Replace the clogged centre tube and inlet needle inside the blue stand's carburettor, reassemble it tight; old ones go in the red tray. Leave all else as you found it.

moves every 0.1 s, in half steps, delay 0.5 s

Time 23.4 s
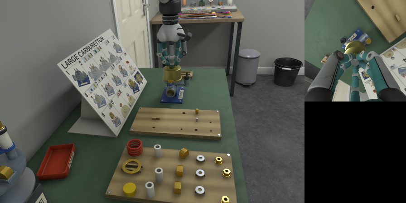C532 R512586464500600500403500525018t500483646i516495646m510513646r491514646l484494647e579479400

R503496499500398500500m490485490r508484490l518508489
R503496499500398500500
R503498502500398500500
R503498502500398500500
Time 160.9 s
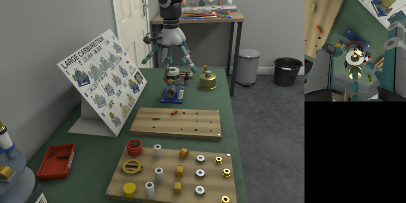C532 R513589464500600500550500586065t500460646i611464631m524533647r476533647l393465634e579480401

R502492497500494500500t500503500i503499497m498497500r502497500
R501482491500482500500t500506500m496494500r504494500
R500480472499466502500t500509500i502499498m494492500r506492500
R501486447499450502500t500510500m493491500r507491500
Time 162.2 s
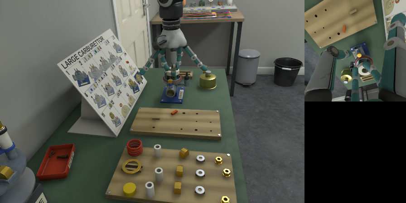C532 R512588443500600500490500599041t500471645i611464631m516523646r483523646l391465633e581472390

R503544490499470502500r499501501
R504524498500484500500
hold
hold
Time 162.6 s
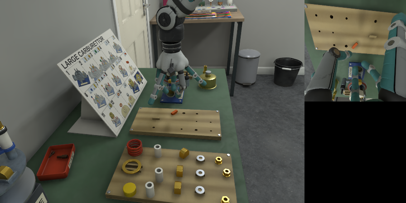C532 R511602427500600500445500583035t500474646i611464631m515520646r485520646l391465633e577473386

hold
hold
hold
R503498502
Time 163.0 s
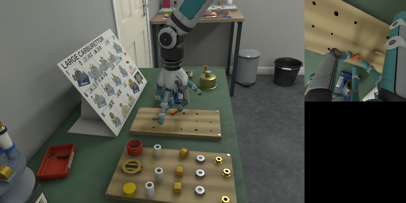C532 R511613423500600500425500567034t500475647i613463629m514520646r485520647l387464629e573477387

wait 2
R502498501
hold
R502500501t500502500m500499500r501499500
R502508501499504502500t500506500m498496501r503496500
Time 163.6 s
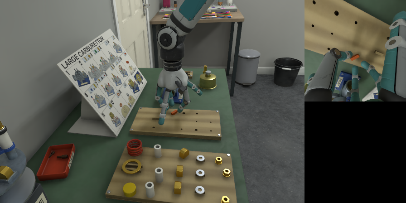C532 R511613423500600500425500566034t500475647i613463629m514520646r485520647l387463629e572477388

R502516501499506502500m498496500
R502518501500508500500t500504500m497496500r503496500
R502516501500508500500t500503499i499500500m498498499r502498499l501500501
Rt500507497i498501502m496495498r504496498l504501504
Rt500501500i500500499m499499500r501499500l500500501
R502500501t500498501i501500499
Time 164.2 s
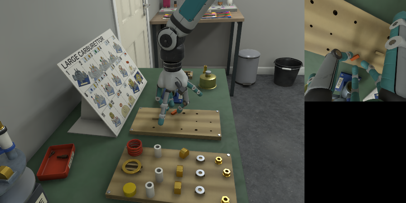C532 R511614423500600500427500568029t500479647i613463629m514519647r486518647l387463629e572478388

Rr499501501
Rt500501501m500500501r500500501
Rt500504501m498497501r502497501
R503500499t500505500
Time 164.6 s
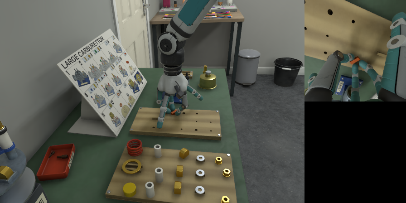C532 R511617424500600499429500571018t500485645i612464630m510514646r490514646l388464630e571479389

Rt500506500m497495500r503496500
Rt500506500m496495500r504495500
Rt500500499m496495499r501499499
Rt500503497i499500501m498497497r503497497
Rt500507495i496501504m497496496r504495496l502501502
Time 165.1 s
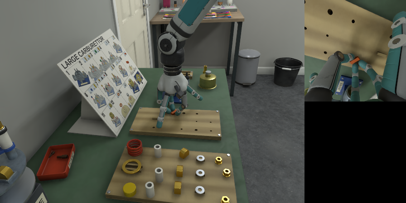C532 R511617424500600500429500571017t500484647i613463629m510514647r490514647l389464631e571480389

Ri494502505m498497497r503496497l505502504
Ri494502505r502497498l506502505
Rt500506497i494502505m498496498l506502504
Ri494502505r502496498l506502505
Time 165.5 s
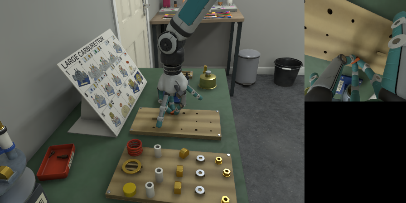C532 R511617424500600500429500571010t500488648i613463629m508511648r492511648l389464631e571479389

Ri494502504l506502504
Ri494502504l506502504
R504498500i494502504m499495498r501496498l503501502
Ri494502504l504501502
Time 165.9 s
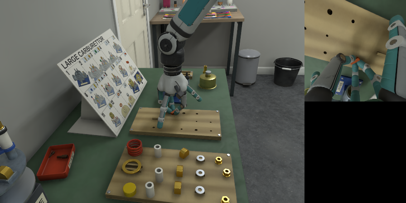C532 R511617424500600500429500571008t500489646i607465634m507511646r493510646l393466635e571479389

R502494501
R502490501
R502482501500498500500l503501501
R503472502500494500500
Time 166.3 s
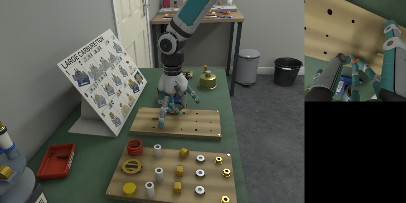C532 R511617424500600500429500571009t500489646i600467639m507511646r493510646l401468640e571479389

R501452510500488500500
R498432522500482500500
R498424538500478500500
R496424554500474500500
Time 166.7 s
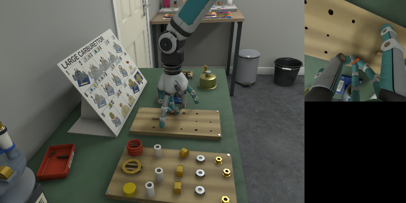C532 R511616424500600500429500571009t500489646i595469643m508510647r493510646l405469642e571479389

R495430567500474500500
R495438574500474500500
R494448580500474500500
R494456585500474500500
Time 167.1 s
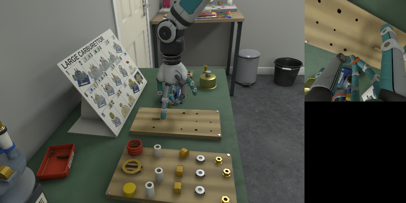C532 R511606426500600500423500564009t500489646i594469643m508510647r493510646l407470643e575475387

R491468588500472500500
R492482586502472501500
R495504567502474501500r500495498
R497520545500478500500
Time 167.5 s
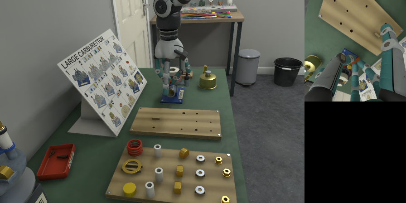C532 R509591440500600500412500548009t500489646i594469643m508510647r493510646l407470643e579474390

R499526521500488500500
R501524505
R503512499
hold
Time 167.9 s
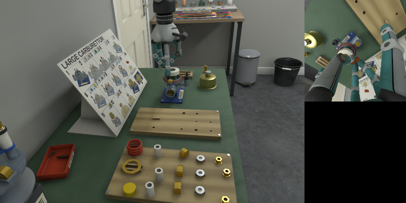C532 R507584459500600499404500528009t500489646i594469643m508510647r493510646l407470643e577480398

hold
R501504498502500501500t500511494i501500499m496491495r503493496l498499499
R502508497t500517489m493487491r506488492
R502508497t500519488i499501500m492485490r508486491l501500501
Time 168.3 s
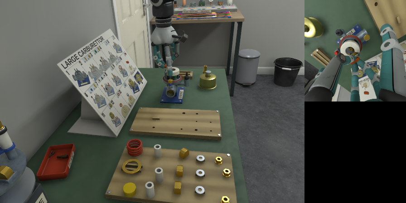C532 R506589465500600499402500518009t500489646i594469643m508510647r492510646l407470643e575485403

R501506498i496501502l503501502
R501508498t500519488r507487492l504501502
R503508499i496501502l503501502
R503508499
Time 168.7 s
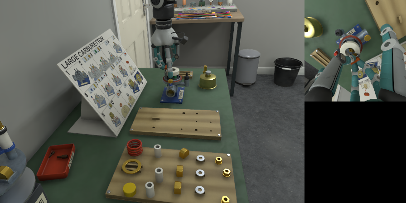C532 R506591465500600500402500518008t500489646i594469643m507510646r492510646l406470642e575485403

R503510499
R502512501
R502512501
hold
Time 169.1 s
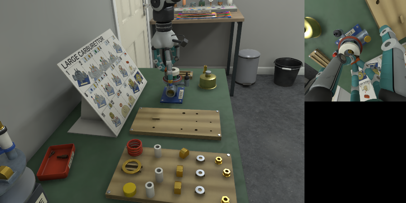C532 R506592465500600500402500518006t500490646i591470644m507509646r493509646l409470644e574485403

hold
R503508499t500510494m496492495r503493496
R503504499t500500501m500499500r500499500
R502502501t500499500m500501500r500501500
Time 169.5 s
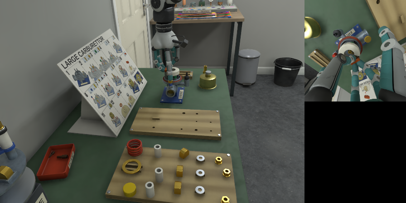C532 R506593465500600500402500518006t500490646i590471645m507509646r494509646l410471645e574486403

R503502499m500501500r500501500
R503500499t500500499m500501500r499501500
R503496499t500499499m501501499
R503486499t500495499i502500499m503504499r497504499l498500499
R503474499t500493500i512496493m504505500r496505500l488496493
R503468499t500495501i516495491m503504501l484495490
